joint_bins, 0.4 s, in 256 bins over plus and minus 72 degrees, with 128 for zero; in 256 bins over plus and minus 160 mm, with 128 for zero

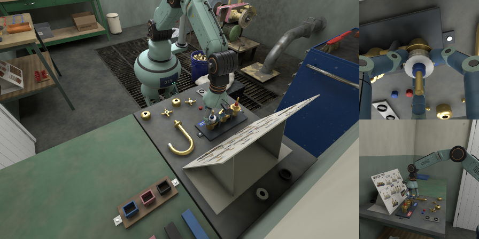R joints 11 38 72 1 60 121, 579 -119 75, 1 -1 -100, -68 -73 0, 32, tips 0 -24 146, 21 11 145, -21 11 145. Torso joints 253. Base. Camera 920 -522 600, -57 39 -72, 57 82 0

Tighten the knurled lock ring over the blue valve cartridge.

128 128 128 128 128 143 70 128 116 132 143 136 134 114 137 134 128 128 128 128
